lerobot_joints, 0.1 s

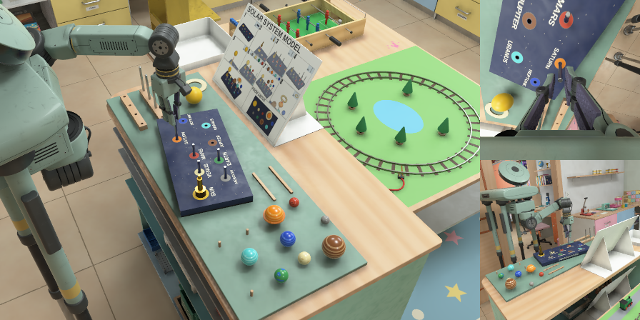R joints -78 107 73 124 66 94 36, 585 75 127, 0 0 -100, -100 -8 0, 17. Torso joints 580. Base. Camera -17 -914 1029, 48 55 -69, 75 -66 0
{"j1.pos": -78.0, "j2.pos": 106.5, "j3.pos": 72.6, "j4.pos": 124.4, "j5.pos": 66.5, "j6.pos": 94.4, "j7.pos": 35.6, "grip.pos": 15, "t1.pos": 580.4, "forward.pos": 0.0, "left.pos": 0.0, "turn_left.pos": 0.0}

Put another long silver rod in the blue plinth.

{"j1.pos": -78.0, "j2.pos": 106.5, "j3.pos": 72.6, "j4.pos": 124.4, "j5.pos": 66.5, "j6.pos": 94.4, "j7.pos": 35.6, "grip.pos": 15, "t1.pos": 580.4, "forward.pos": 0.0, "left.pos": 0.0, "turn_left.pos": 0.0}
